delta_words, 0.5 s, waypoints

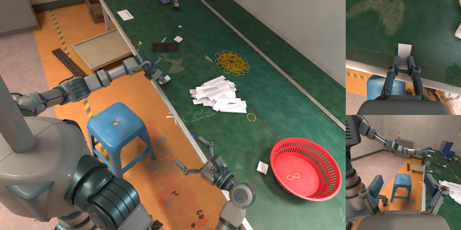R 74 705 399, -70 7 71, 69 -18 70, 96. L -25 938 969, 42 84 34, 63 0 -78, 20. Base. Camera 958, 3 79 61, 100 -4 0

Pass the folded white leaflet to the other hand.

R right 1 away 1 tipaway 0 L up 12 tipnear 2 close 1 B500500500
